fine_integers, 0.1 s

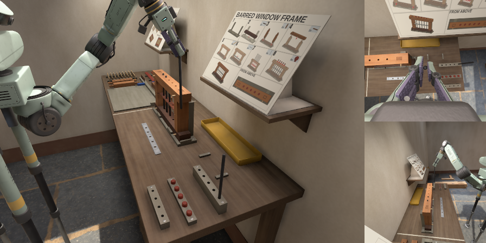R 738 -124 475, 50 -3 -86, -6 -100 -1, 9. Base. Camera 444 -871 622, 33 81 -48, 93 -38 0
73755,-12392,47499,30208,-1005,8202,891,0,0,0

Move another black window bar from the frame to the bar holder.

73284,-17141,44280,30139,-833,8182,26,2,-2,0
